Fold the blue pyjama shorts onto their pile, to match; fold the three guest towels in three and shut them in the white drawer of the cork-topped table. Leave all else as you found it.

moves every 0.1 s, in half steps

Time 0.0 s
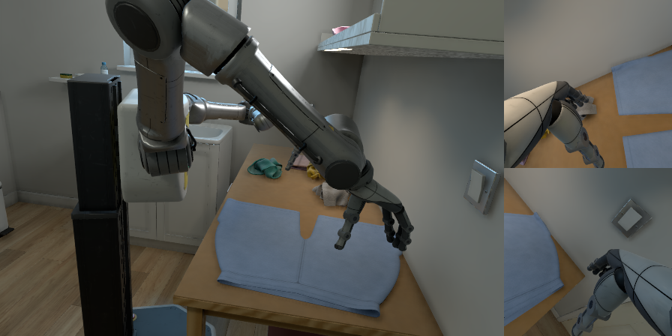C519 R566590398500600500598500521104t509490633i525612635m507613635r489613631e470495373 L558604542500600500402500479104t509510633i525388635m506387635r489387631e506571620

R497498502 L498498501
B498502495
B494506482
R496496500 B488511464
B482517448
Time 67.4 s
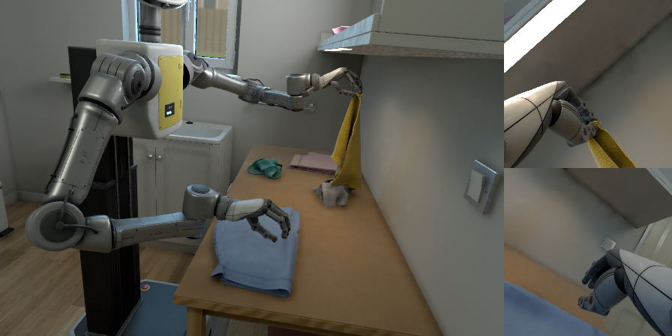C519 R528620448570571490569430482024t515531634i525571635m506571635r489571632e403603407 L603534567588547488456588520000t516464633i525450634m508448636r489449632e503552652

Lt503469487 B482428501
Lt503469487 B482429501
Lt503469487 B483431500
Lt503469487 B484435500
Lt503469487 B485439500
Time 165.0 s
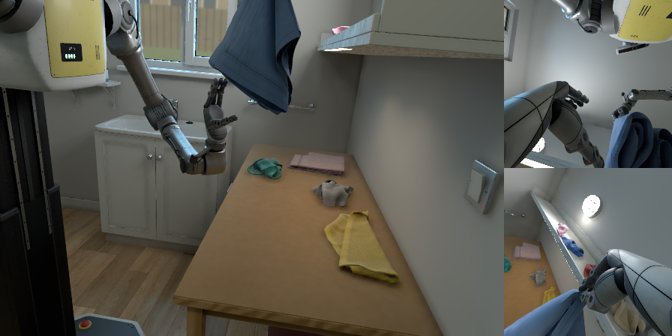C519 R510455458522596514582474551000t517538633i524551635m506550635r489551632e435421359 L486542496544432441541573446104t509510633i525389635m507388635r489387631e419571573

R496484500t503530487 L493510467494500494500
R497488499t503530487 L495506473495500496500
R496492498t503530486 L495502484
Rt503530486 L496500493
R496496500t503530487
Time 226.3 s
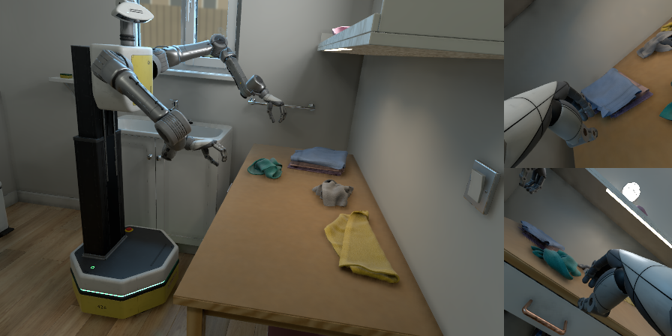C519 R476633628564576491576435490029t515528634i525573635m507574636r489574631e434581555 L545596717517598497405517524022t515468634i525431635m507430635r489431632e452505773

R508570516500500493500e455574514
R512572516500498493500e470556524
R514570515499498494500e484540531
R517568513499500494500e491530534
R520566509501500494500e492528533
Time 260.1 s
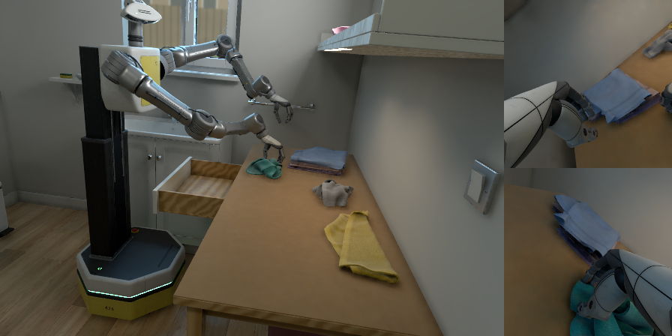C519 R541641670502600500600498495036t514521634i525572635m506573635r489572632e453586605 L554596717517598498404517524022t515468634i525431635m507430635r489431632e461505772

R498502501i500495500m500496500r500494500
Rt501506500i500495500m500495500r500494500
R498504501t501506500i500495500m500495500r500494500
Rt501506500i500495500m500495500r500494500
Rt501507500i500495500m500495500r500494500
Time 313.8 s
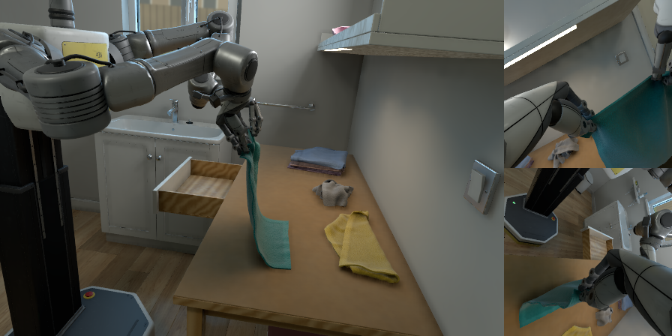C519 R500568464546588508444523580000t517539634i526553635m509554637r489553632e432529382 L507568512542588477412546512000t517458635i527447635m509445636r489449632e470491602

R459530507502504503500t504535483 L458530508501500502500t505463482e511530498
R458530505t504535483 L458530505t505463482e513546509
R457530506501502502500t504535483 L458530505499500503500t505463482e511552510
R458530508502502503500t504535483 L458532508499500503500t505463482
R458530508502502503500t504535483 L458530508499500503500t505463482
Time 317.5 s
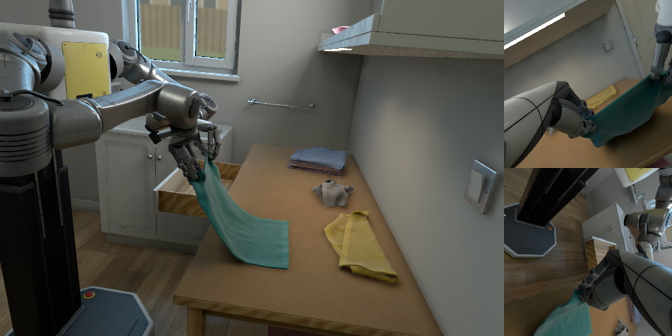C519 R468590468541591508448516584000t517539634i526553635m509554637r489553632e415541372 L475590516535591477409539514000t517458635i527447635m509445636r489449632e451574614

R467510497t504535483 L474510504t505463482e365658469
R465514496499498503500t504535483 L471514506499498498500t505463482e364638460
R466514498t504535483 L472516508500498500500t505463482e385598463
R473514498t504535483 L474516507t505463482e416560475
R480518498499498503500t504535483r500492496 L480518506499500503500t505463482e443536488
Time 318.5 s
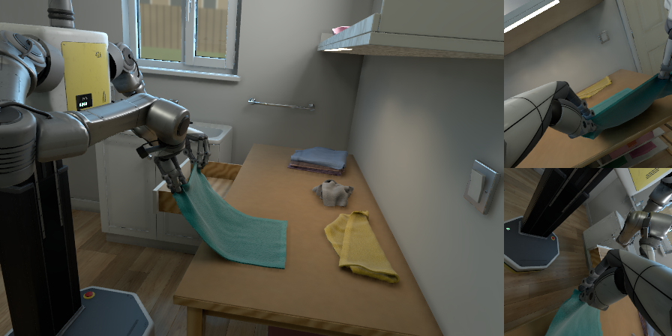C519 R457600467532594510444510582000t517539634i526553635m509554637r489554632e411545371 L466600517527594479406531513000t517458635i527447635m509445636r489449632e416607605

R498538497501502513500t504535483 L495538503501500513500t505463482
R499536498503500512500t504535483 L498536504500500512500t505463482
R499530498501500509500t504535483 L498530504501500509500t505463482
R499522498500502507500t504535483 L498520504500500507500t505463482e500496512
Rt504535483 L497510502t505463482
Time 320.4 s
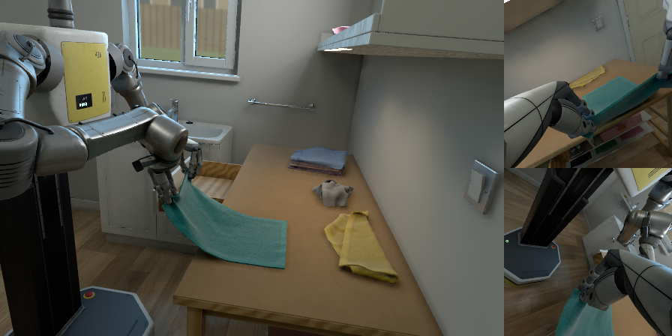C519 R451608468522597511443504582000t517539634i526553635m509554637r488554632e410550371 L459609518518596480403521513000t517458635i527447635m509445636r489449632e409609607

R475496506t504535483 L472494501500502500500t505463482e448526474
R477496505t504535483e494494494 L473494503t505463482e396546440
R479496504t504535483 L476496503t505463482e378548426
R482496502t504535483 L482498504t505463482e392534429
R491498501500500500500t504535483 L490498504t505463482e434518454
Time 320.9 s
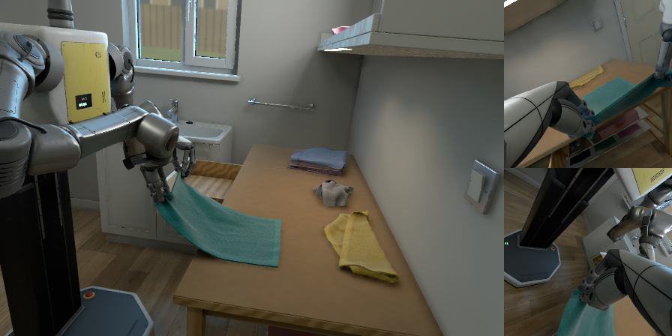C519 R445608469522597511443504582000t517539634i526553635m509554637r488553631e408549370 L453608518518596480403521514000t517458635i527447635m509445636r489449632e387618594

Rt504535483 L496498505t505463482
Rt504535483 Lt505463482
Rt504535483 Lt505463482
Rt504535483 Lt505463482
Rt504535483 Lt505463482
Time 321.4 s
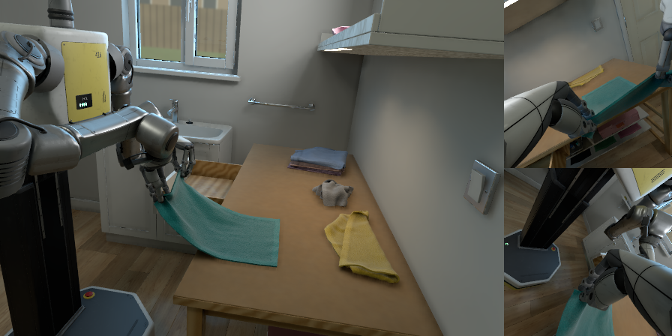C519 R445608469522597511443504582000t517539634i526553635m509554637r488553632e408549370 L453608519518596480403521514000t517458635i527447635m509445636r489449632e383618592

R503498501t504535483 L503498501500500500500t505463482
R512498500501502502500t504535483 L512498500501500502500t505463482
R525498498500502504500t504535483 L522498498500500504500t505463482
R537498498500502507500t504535483 L531498497500500507500t505463482
R544500498501504509500t504535483 L538498497501498509500t505463482
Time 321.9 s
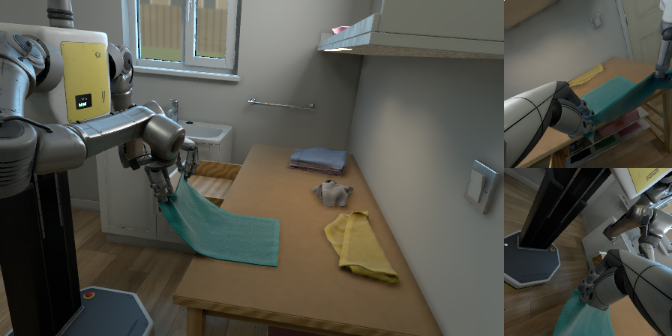C519 R449608469519597511444502583000t517539634i526553635m509554637r488553631e411549371 L457608518515597481403518514000t517458635i527447635m509445636r489449632e388619589

R546500497502504511500t504535483 L542500495501498509500t505463482
R543500497502504511500t504535483 L541500493501500509500t505463482
R543500497501502509500t504535483 L539500494501500509500t505463482
R543502497501504509500t504535483 L540502496501500509500t505463482
R543504497502504511500t504535483 L540504496500500512500t505463482e551490487
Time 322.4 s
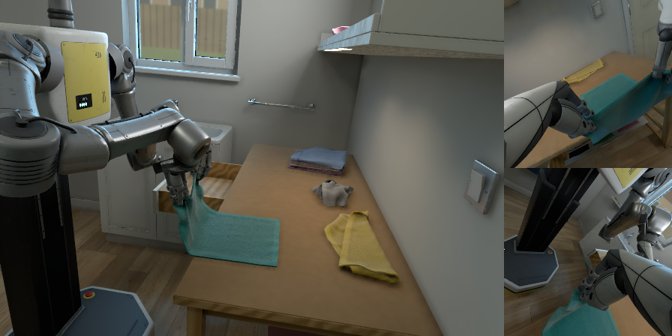C519 R460609468511599512446495584000t517539634i526553635m509554637r488552631e417550376 L467609517507598482401509513000t517458635i527447635m509445636r489449632e398618583

R542508495502504515500t504535483 L540506496501500513500t505463482
R542512495502502515500t504535483 L540510496502500515500t505463482e551488491
R540518496501504516500t504535483 L540516496502500515500t505463482e557482504
R537522496501504516500t504535483 L541520498501500516500t505463482e560480512
R537522496501504516500t504535483 L541522498501500516500t505463482e550482504
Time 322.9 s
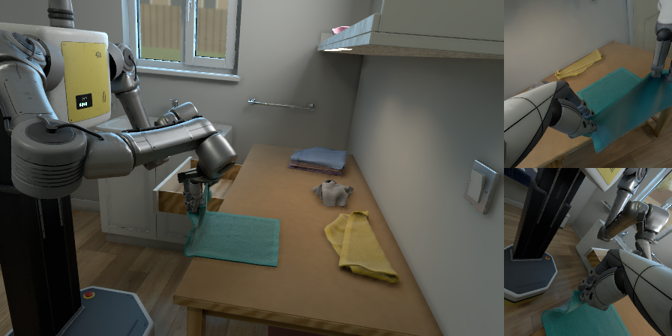C519 R470613467497599514449486585000t517539634i526553635m509554637r488552631e425553382 L477613515493598484401495513000t517457635i527447635m509445636r489449632e411615583

R537522496502502515500t504535483 L538522497501500516500t505463482
R537524496502504515500t504535483 L537522496502500515500t505463482
R535526495501504516500t504535483 L536522497502500515500t505463482
R535526495501504516500t504535483 L536524497502500515500t505463482
R533526496500504514500t504535483 L534524498502500515500t505463482
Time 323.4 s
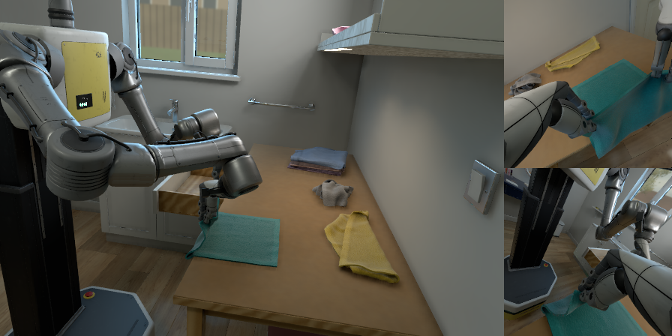C519 R479620465483597517454477586000t517539634i526553635m509554637r488552631e432558392 L486620514479597486403481513000t517457635i527447635m509445636r489449632e420612580

R533528496500504514500t504535483 L534526498501500513500t505463482e537484496
R530528495500504514500t504535483 L533528496500500514500t505463482e544478510
R530530495500504514500t504535483 L532530499500500514500t505463482e545476515
R528530496500504514500t504535483 L529530501501500513500t505463482e537480503
R526532496499504513500t504535483 L528530499503498512500t505463482e528484492
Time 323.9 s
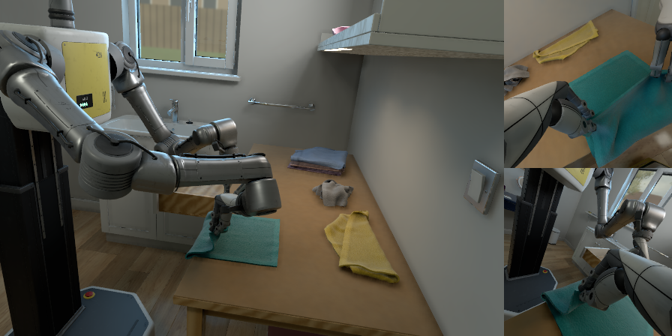C519 R487628464470594518460470587000t517539634i526553635m509554637r488553632e440562404 L494628513466593487406468513000t517457635i527447635m509445636r489449632e429607580

R523534495499504513500t504535483 L525532498501498513500t505463482
R518532496499504510500t504535483 L522530498502500511500t505463482
R513526499498504508500t504535483 L516526499500500507500t505463482
R509516499499504506500t504535483 L510514501500500504500t505463482
Rt504535483 L504504502t505463482
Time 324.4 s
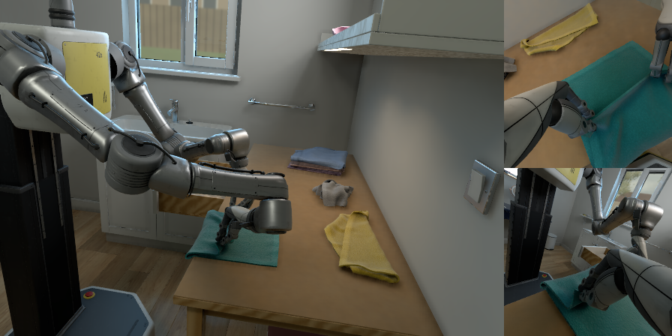C519 R492635464462590520465466587000t517539634i526553635m509554637r488553632e446564417 L498635512458590488409459512000t517457635i527447635m509445636r489449632e432605577

Rt504535483 Lt505463482
Rt504535483 Lt505463482
Rt504535483 Lt505463482
R494500499t504535483 L497498502t505463482
R490502499t504535483 L495500503t505463482
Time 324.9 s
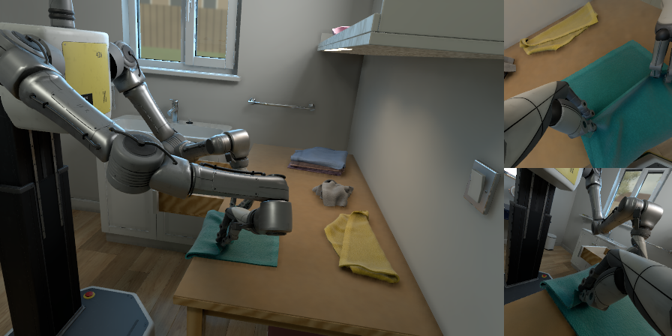C519 R492636464462590520465466588000t517539634i526553635m509554637r488553632e446565417 L498636512458590488410459512000t517457635i527447635m509445636r489449632e432605577

R485502498t504535483 L490502504499500498500t505463482
R482502497499500498500t504535483 L489502502t505463482
R485502498t504535483 L489500502t505463482
Rt504535483 L495498503t505463482
Rt504535483 Lt505463482
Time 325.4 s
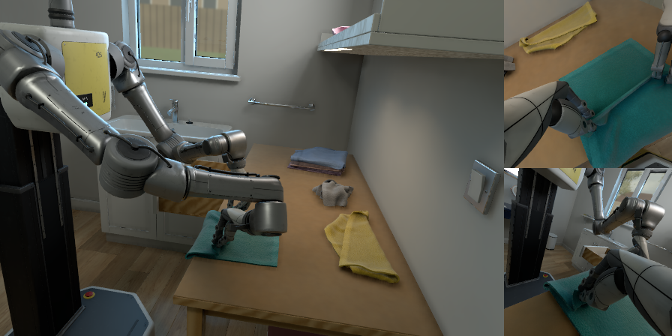C519 R489636464462591519465467587000t517539634i526553635m509554637r488553632e444566414 L496636512458590488409460512000t517457635i527447635m509445636r489449632e430606578

R497498499t504535483 Lt505463482
R497498499497502499500t504535483 Lt505463482
Rt504535483 Lt505463482
Rt504535483 Lt505463482
R497496502500500500500t504535483 L498498501t505463482
Rt504535483 Lt505463482
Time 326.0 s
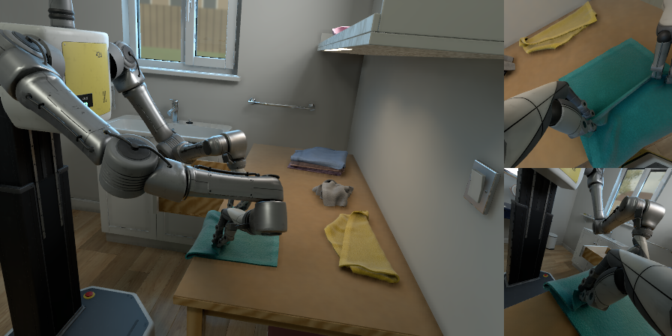C519 R489636464462591519465467588000t517539634i526553635m509554637r488553632e444566414 L496637512458590488409460512000t517457635i527447635m509445636r489449632e430606578

R497498499t504535483 Lt505463482
Rt504535483 Lt505463482
R497498499t504535483 Lt505463482
Rt504535483 Lt505463482
Rt504535484 Lt505463482
Rt503528488i495487494m497491494r500499498 Lt503471487i494513494m497508496r499496500
Rt500509496i499502499m498505498r500508500 Lt500492495i498499499m498496498r499489500
Rt499493499i500517501m498514498r501513500 Lt498510499i500483501m498485500r500485500
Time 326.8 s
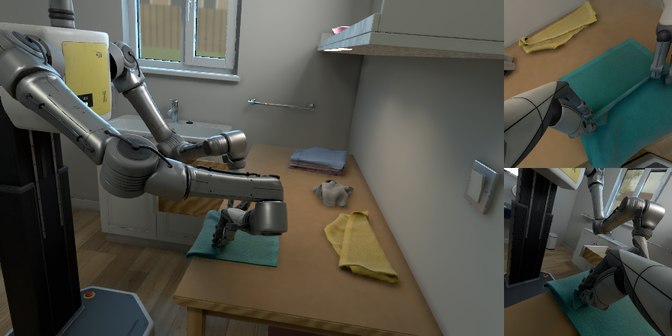C519 R489637464462591519465467588000t517540634i526555636m508557637r488556631e444566414 L496637513458590488409460512000t517457635i525444636m507443636r488444631e430606578

Rt498488500i500517500m499513499r501517500 Lt498515499i500484500m499484500r500483501
Rt498486501i499516499m499513499r500514500 Lt497516501i499483499m499487500r500489500
Rt499493501i499506499m499506500r500507500 Lt499507500i499494499m500495499
Rt500498501i499501500r500501500 Li500499500m500499500
Lt500499500i500502500m500501500
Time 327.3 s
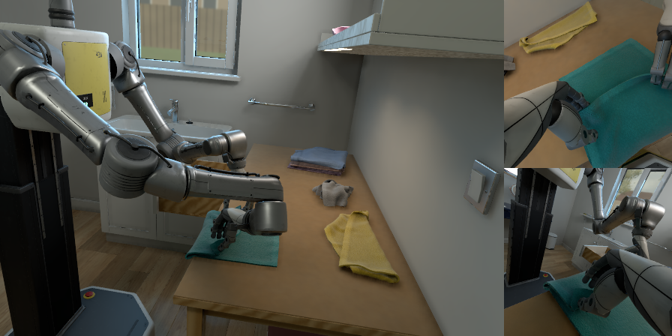C519 R489637464462591519465467588028t515528635i525573635m506573635r489573631e444566414 L496636513458590488409460512028t515471634i525427636m506427635r488428631e430606578

Rt500501500
hold
hold
Rt500501500
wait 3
R502498496t500497500i500502500m500502500r500502500 L507498503t500503500i500498500m500497500r500497500
R508496490r500503500 L515496505
R516494488t500497500i500502500 L524496504i500498500m500498500
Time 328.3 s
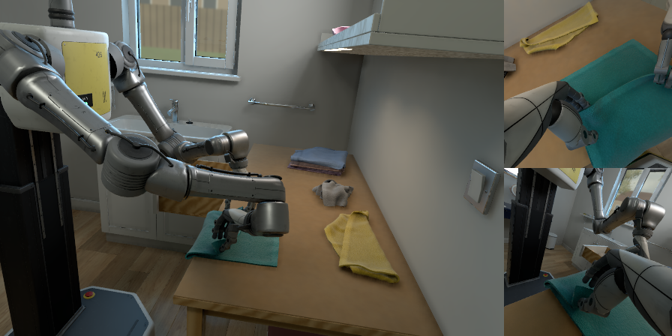C519 R491636462462591519465467588031t515527634i525574636m506574635r489575631e444566415 L499636513458590488409460512032t515473634i525426635m506425635r488425631e431606578

R519490488499502498500 L528494504
R519486488497504495500 L528490504502502492500
R518480487495508489500 L527484505502504485500
R513474487496510486500 L523478502502504477500
R511470488496510486500 L520472502504504476500
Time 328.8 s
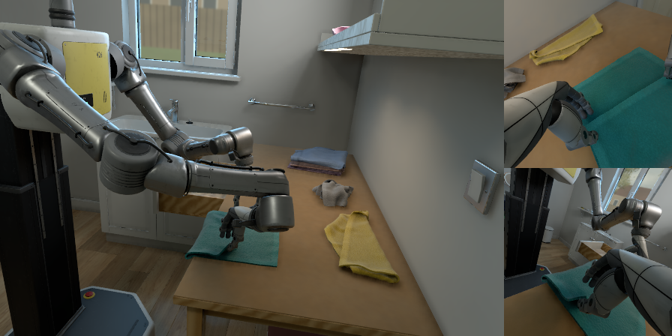C519 R496632459470594518468472591032t515526634i525575636m506575635r489576631e444563412 L506633514468594490406470514032t515474634i525425635m506425635r488425631e435604579

R512470493494512487500 L519472500502504477500
R514470496494516487500 L520474502502504480500
R515472498495522489500 L518476503502502485500
R515472498494526490500e482482460 L518476503504500488500
R513474499495530492500e483482461 L516476499504500491500
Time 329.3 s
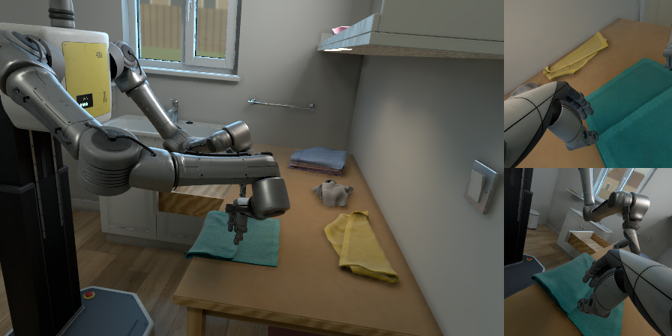C519 R501626458482597517482480596032t515526634i525575636m506575635r489576631e439559401 L512627514482598494403483515032t515474634i525425635m506425635r488425631e437602580

R513474499495530492500 L516476499504500491500
R514476500495528492500 L514474500501500490500
R513478501495528492500 L514476500501498490500
R511482503496524493500 L510480501502498492500
R507486500497518495500 L507486500501500494500
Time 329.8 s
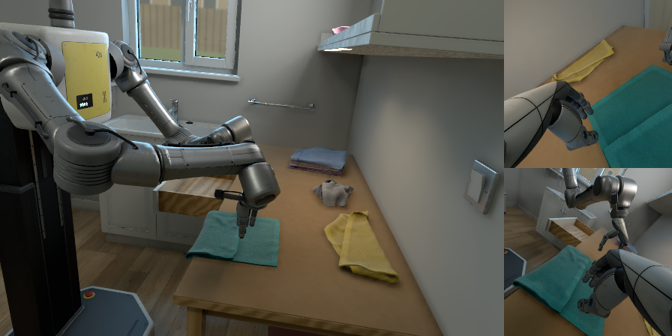C519 R505621457492599515504485599032t515526634i525575636m506575635r489576631e434555392 L516622514490599496401490514032t515474634i525425635m506425635r488425631e439601580

R504490502 L503492501
hold
hold
hold
R494498501499508498500t500499500i500501500m500501500r500501500 L494498501t500502500i500498500m500498500r500498500
R490498504497516499500t499496500i500504500m500505500r500504500 L491498501501500497500t499505500i500495500m500495500r500494500
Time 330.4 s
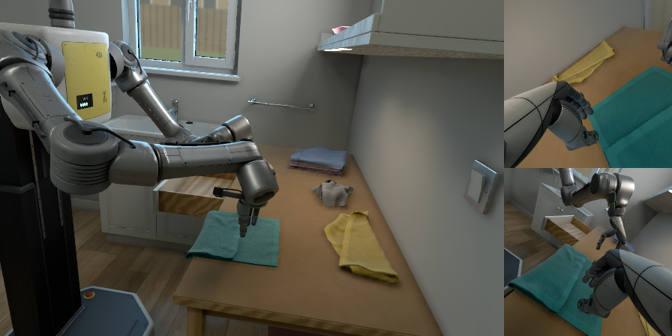C519 R506620457494599515508486599033t515526634i525575636m506575635r489576631e432554390 L517621514490599496401491515033t515474634i525425635m506425635r488424631e439600580

R484500505496526500500t499494500i500506500m500507500r500506500 L487500501t499506500i500494500m500494500r500494500
R483500506496534500500 L484502501
R480502506496538500500e474486469 L482502502502500499500
R482502504496540500500 L481502500502500496500
R483502506496538500500 L482504502
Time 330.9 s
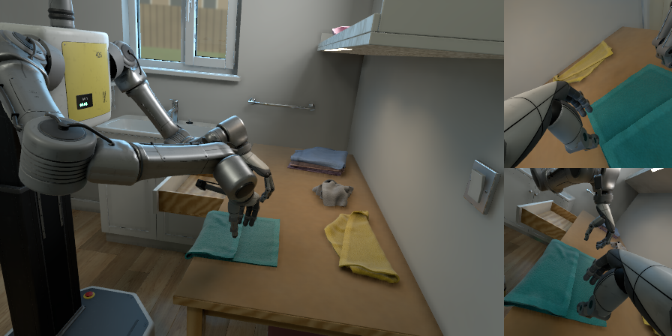C519 R502621458497599512536490593045t514520634i525581636m506582635r489582631e426551382 L513622514493600497401493514045t514480634i525419635m506419635r488418632e437602581

R481502507497538499500 L482506502
R482504509497538499500 L482508502501498497500
R482506509496538500500 L481508500
R484506508496538500500 L481508500501500497500
R484506508496538500500 L482508502
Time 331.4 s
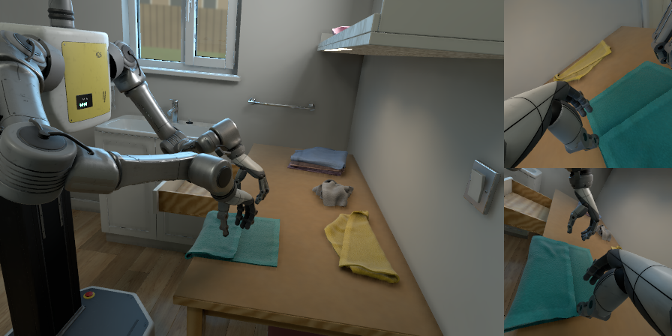C519 R498622459500600509565494576045t514520634i525581636m506582635r489582631e418555378 L509624513495600498401495514045t514480634i525419635m506419635r488418632e433604582

R484508508496540500500 L482510502502500499500
R486508508496540500500 L481510500502500496500
R488508507496538500500 L481510500
R486508508497538499500 L482510502501500497500
R485512507497538499500 L482512502501500497500
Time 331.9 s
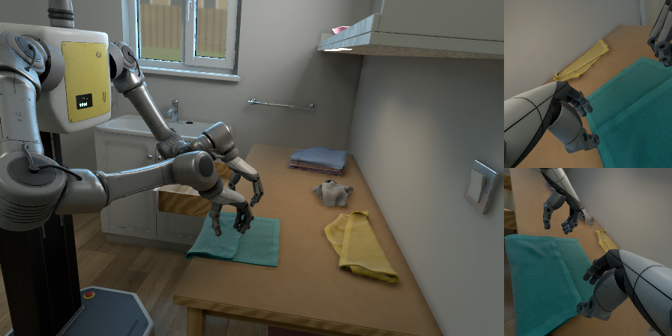C519 R495625461501600506587496549045t514520634i525581636m506582635r489582631e411569382 L505627513497600499401497514045t514480634i525419635m506419635r488418632e429607582

R487516506497538499500 L480514503501500497500
R488520507496538500500e490550532 L479516501501500497500
R488522507497540499500e492550536 L480518503501500497500
R488526507497538499500 L481520500500500496500
R488528507497538499500 L479522501
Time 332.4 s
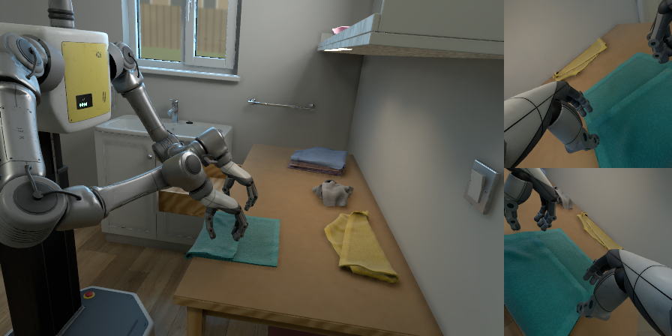C519 R492630462503600503599497517045t514520634i525581636m506582635r489582631e407583389 L500632513500600499401500514045t514480634i525419635m506419635r488418632e424609584

R488530507496538500500 L479522501501500497500e483506511
R488532507496538500500 L482522502501500497500
R491526508497530499500 L485520502501500497500
R493520507497522499500 L488514503501500497500
R498508504497512499500 L493506500
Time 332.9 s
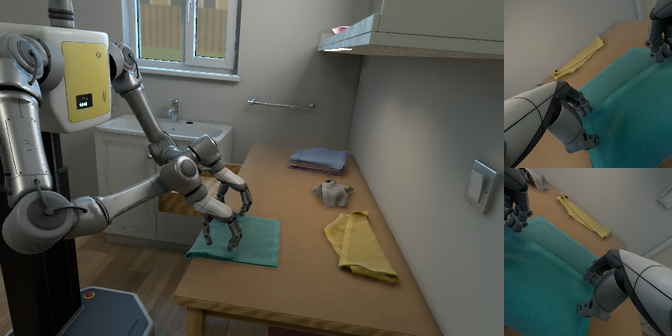C519 R490637463503600501599497488045t514520634i525581636m506582635r489582631e405593399 L497637514503600500401503514045t514480634i525419635m506419635r488418632e420611586

hold
hold
hold
R498500501
R497504499 L498504501
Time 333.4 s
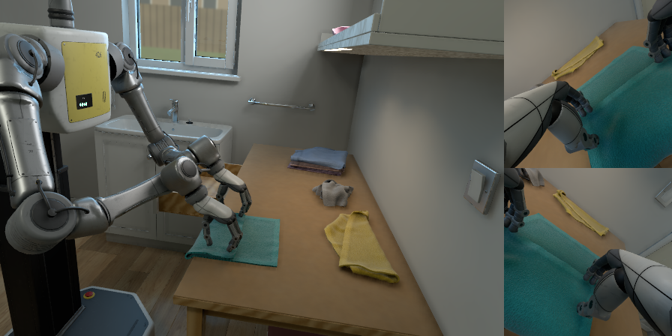C519 R490638463503600500599497486045t514520634i525581636m506582635r489582631e405594400 L496637513503600500401503514045t514480634i525419635m506419635r488418632e419611586

R497510499 L498508501
R497512499 L497512502
R497512502 L497510502
R498508501 L498504501
R498504501
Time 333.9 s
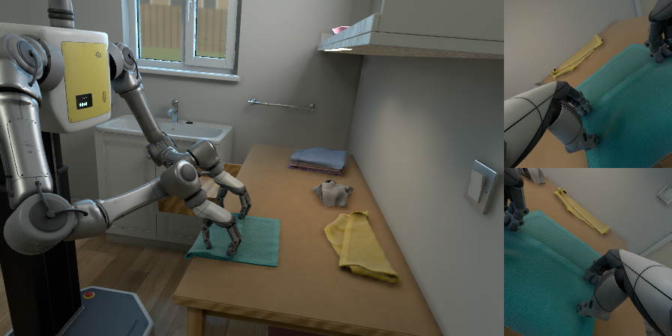C519 R490640463503600500599497486045t514520634i525581636m506582635r489582631e404595401 L496640514503600500401503514045t514480634i525419635m506419635r488418632e418612586

hold
L498498501
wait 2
Rm501499500
R494500501 L494500501
R492500503 L491500501
R488500503 L488500503
R486500504t500498500 L488500503
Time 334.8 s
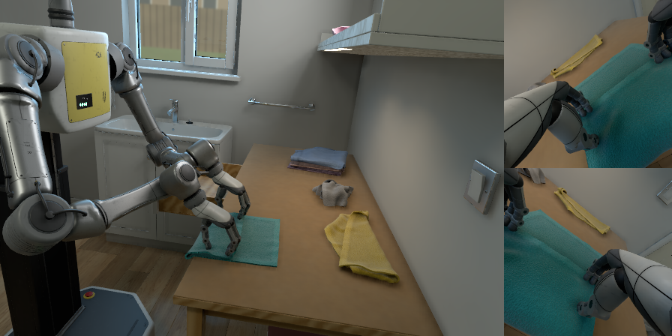C519 R489641463503600500599497486044t514522634i525582636m507581635r489582631e403595401 L495640514503600500401503514045t514480634i525419635m506419635r488418632e417612586

R485500502m499500500 L486502504
R485502502 L487502501
R485502502t499496500 L487500501
R485502502499498503500 L485500502
R485502502 L486500504498500501500
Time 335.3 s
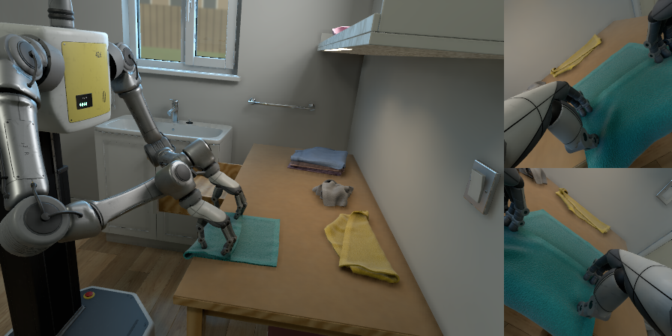C519 R486641464503600500599497487045t514521634i525582636m506583636r489582631e401596400 L492640514503600500401503514045t514479634i525418635m506418635r488418632e415613587

R485502502500500500500m500498499 L488500503
R488502503t499496500i500499499 L489500502
R490502504
Rm500498500 Lt500502500
Ri500499500 Lm500501500
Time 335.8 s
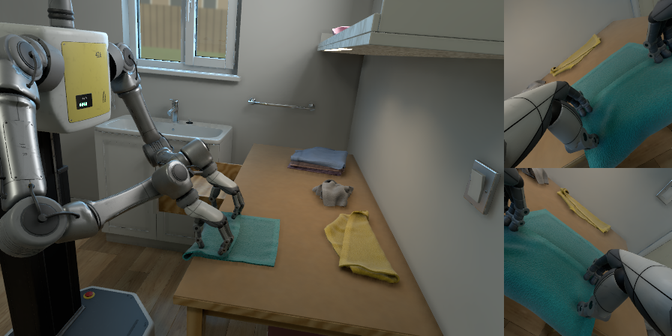C519 R484641464503600500599497487044t514521633i525582635m506582635r489582631e400597400 L490641514502600499401503514045t514479634i525418635m506418635r488418632e414613588

Rt500501500m500499500r500497500
Rt500506500i500497500r500495500 Lt500502501
R497500502t500508499i500495500m500498500 L497496502t499504501i500499500m500499501r500498500
R498488501t500505500i500497500m500499500r499500500 L498486501t499506500i500496500m500496500r500495500
R501474502t499497500i500502500m500502500r500505500 L503474501t499506500i500495500m500495500
